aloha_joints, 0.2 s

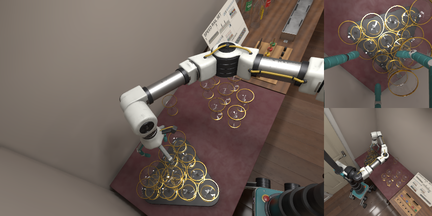R joints 87 22 -80 69 -97 97 141, 615 -39 286, 0 0 -100, 9 100 0, 94, tips 0 -53 199, 46 26 200, -46 27 200. Torso joints 413. Base. Camera 388 194 1069, 29 -47 -83, -95 -23 -20
[1.510, 0.385, -1.392, 1.209, -1.691, 1.685, 2.469, 0.54, 0.000, -0.053, 0.199, 0.046, 0.026, 0.200, -0.046, 0.027, 0.200, 0.413, 0.000, 0.000, 0.000]

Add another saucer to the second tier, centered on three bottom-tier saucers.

[1.492, 0.446, -1.397, 1.213, -1.698, 1.669, 2.398, 0.54, 0.000, -0.054, 0.199, 0.047, 0.027, 0.200, -0.047, 0.027, 0.200, 0.413, 0.000, 0.000, 0.000]
